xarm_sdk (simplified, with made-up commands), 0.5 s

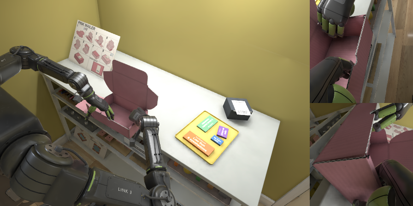R 513 -117 849, 58 6 -82, 2 100 9, 5, tips 14 36 124, 21 55 125, 4 57 124, -13 60 122, -27 61 110. L 380 46 864, -23 4 -97, -64 75 18, 96, tips 15 12 123, 21 -106 124, 4 -106 125, -13 -107 122, -28 -103 103. Base. Camera 6 -512 1565, 63 40 -67, 58 -81 7
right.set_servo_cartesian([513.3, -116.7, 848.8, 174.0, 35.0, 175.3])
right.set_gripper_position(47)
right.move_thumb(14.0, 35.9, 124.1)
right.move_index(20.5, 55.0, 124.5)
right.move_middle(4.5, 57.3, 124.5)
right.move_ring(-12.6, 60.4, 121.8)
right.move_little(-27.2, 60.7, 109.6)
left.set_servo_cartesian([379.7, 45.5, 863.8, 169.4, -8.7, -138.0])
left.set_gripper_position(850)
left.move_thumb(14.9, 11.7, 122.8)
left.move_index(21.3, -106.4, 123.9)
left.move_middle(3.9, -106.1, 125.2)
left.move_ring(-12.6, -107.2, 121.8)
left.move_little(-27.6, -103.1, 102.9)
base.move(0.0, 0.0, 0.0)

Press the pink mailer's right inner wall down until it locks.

right.set_servo_cartesian([513.3, -116.5, 849.0, 173.9, 34.6, 175.1])
right.set_gripper_position(0)
right.move_thumb(15.5, 46.4, 120.6)
right.move_index(20.3, 50.5, 122.9)
right.move_middle(4.6, 53.5, 122.8)
right.move_ring(-12.6, 58.4, 120.7)
right.move_little(-27.3, 59.1, 109.2)
left.set_servo_cartesian([385.6, 44.8, 875.8, 168.9, -8.4, -133.4])
left.move_thumb(14.9, 11.6, 123.3)
left.move_index(21.2, -104.7, 124.3)
left.move_middle(4.6, -105.6, 125.6)
left.move_little(-28.4, -103.5, 102.3)
